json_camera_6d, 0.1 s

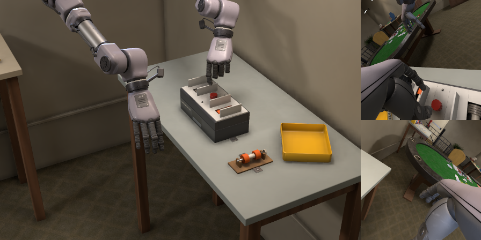R -83 48 1675, 2 84 55, 35 51 -79, 96, tips 15 -12 123, 26 105 124, 5 106 125, -16 106 122, -40 102 103. L 113 -139 1951, 3 83 55, 27 -54 80, 18, tips 15 -23 124, 22 -70 126, 5 -44 75, -11 -40 66, -27 -37 60. Base. Camera 1124, -2 -84 -55
{"right": {"position": [-0.083, 0.048, 1.675], "rotation": [0.938, -0.208, 0.276, 0.345, 0.509, -0.789], "gripper": 0.096, "thumb": [0.015, -0.012, 0.123], "index": [0.026, 0.105, 0.124], "middle": [0.005, 0.106, 0.125], "ring": [-0.016, 0.106, 0.122], "little": [-0.040, 0.102, 0.103]}, "left": {"position": [0.113, -0.139, 1.951], "rotation": [-0.962, -0.129, 0.241, 0.272, -0.538, 0.798], "gripper": 0.018, "thumb": [0.015, -0.023, 0.124], "index": [0.022, -0.070, 0.126], "middle": [0.005, -0.044, 0.075], "ring": [-0.011, -0.040, 0.066], "little": [-0.027, -0.037, 0.060]}, "base": [0.000, 0.000, 0.000]}

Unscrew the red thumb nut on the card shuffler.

{"right": {"position": [-0.082, 0.048, 1.674], "rotation": [0.938, -0.208, 0.276, 0.345, 0.509, -0.789], "gripper": 0.096, "thumb": [0.015, -0.012, 0.123], "index": [0.026, 0.105, 0.124], "middle": [0.005, 0.106, 0.125], "ring": [-0.016, 0.106, 0.122], "little": [-0.040, 0.102, 0.103]}, "left": {"position": [0.113, -0.132, 1.954], "rotation": [-0.774, -0.333, 0.539, 0.633, -0.439, 0.638], "gripper": 0.018, "thumb": [0.015, -0.023, 0.124], "index": [0.022, -0.070, 0.125], "middle": [0.005, -0.044, 0.074], "ring": [-0.011, -0.039, 0.066], "little": [-0.027, -0.037, 0.060]}, "base": [0.000, 0.000, 0.000]}
